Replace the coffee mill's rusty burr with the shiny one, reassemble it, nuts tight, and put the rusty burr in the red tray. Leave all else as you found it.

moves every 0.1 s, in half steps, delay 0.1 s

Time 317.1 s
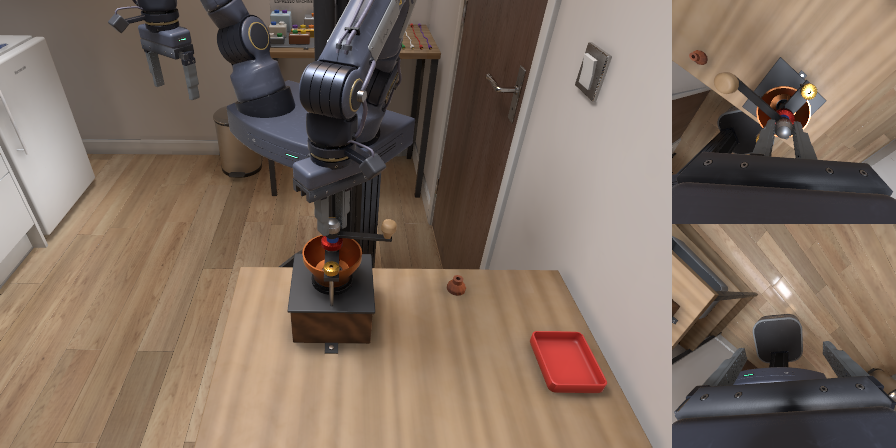C537 R413596494500600500421500561110e402515568 L498618403500600500418500442025e528521464

L499500503500622500500
L501500502500614500510
L501500502500574500500
L501500502500528500500
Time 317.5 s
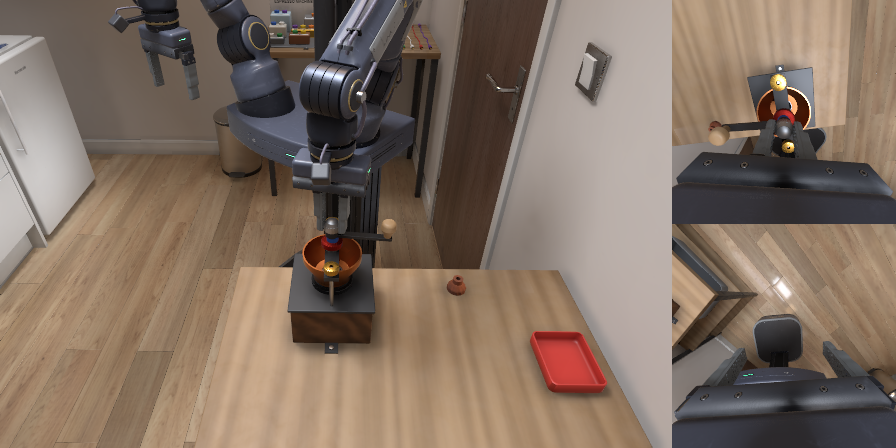C537 R413596494500600500421500561110e402515568 L498618403500600500403500524025e532522463

hold
hold
hold
L499498503500492500500
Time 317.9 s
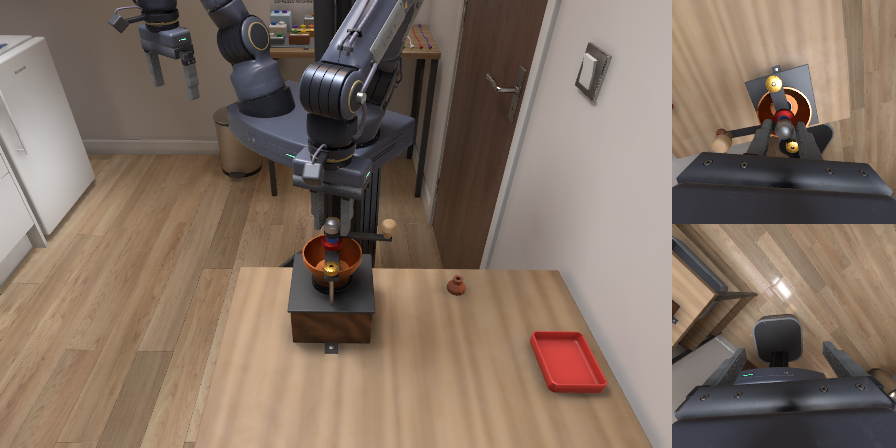C537 R413596494500600500421500561110e402515568 L498618403500600500407500536035e532522463

L499498503500452500500
L499498503500408500500
L499498503500384500500
L502498503500376500500
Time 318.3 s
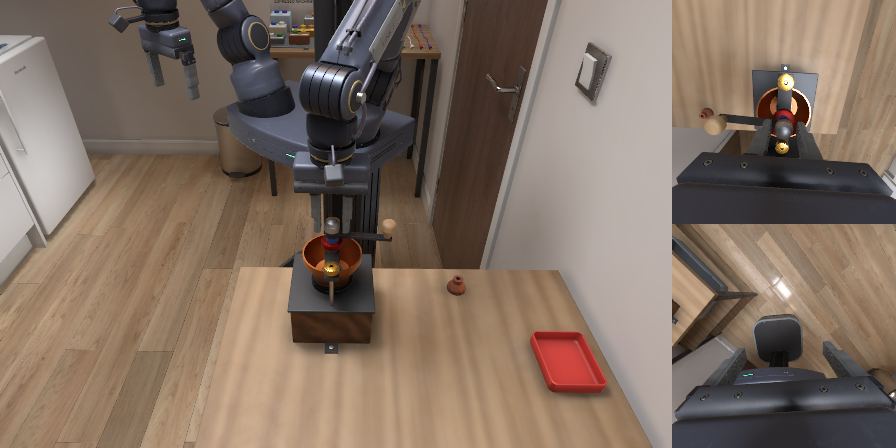C537 R413596494500600500421500561110e402515568 L498618403500600500400500494035e531522463

L501498502500376500500
L501498502500378500500
L499498503500380500500
L499498503500378500500
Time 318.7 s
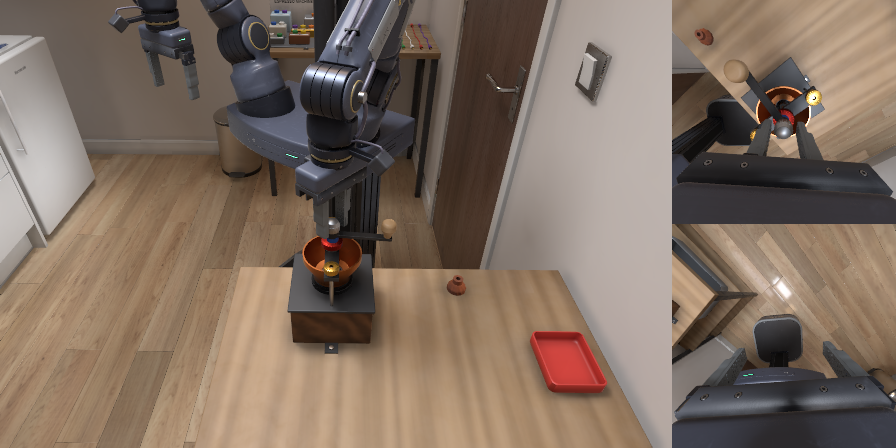C537 R413596494500600500421500561110e402515568 L498618403500600500441500419035e528521464

L499498503500378500500
L501498502500378500500
L501498502500376500500e473496506
L502498503500380500500
